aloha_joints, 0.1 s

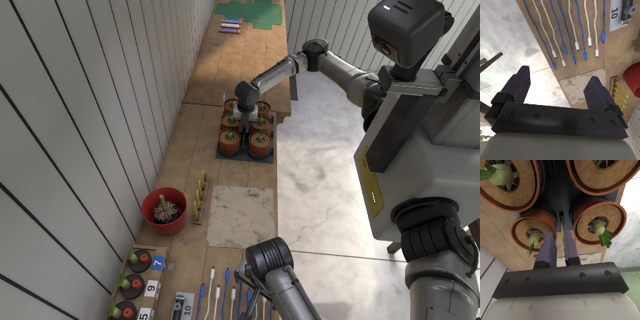R joints 74 69 -90 110 79 -78 -48, 453 -383 137, 0 0 -100, -100 0 0, 16. L joints 119 64 -125 132 93 -75 -56, 379 287 249, 0 0 -100, 87 -50 0, 94. Torso joints 510. Base. Camera 449 498 956, 1 -65 -76, -100 -8 6
[2.072, 1.110, -2.180, 2.308, 1.631, -1.314, -0.971, 0.99, 1.292, 1.203, -1.570, 1.921, 1.385, -1.362, -0.837, 0.17, 0.510, 0.000, 0.000, 0.000]

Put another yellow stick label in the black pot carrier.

[2.073, 1.110, -2.180, 2.308, 1.631, -1.315, -0.972, 0.99, 1.340, 1.126, -1.534, 1.916, 1.421, -1.444, -0.778, 0.17, 0.510, 0.000, 0.000, 0.000]
